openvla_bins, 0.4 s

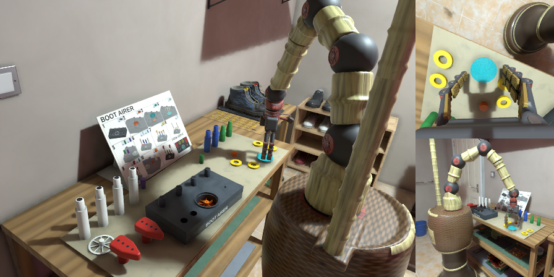R 266 57 1429, -6 89 45, -14 44 -89, 92. Camera 741, 6 -89 -45

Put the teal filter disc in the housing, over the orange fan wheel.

126 141 136 128 128 128 177
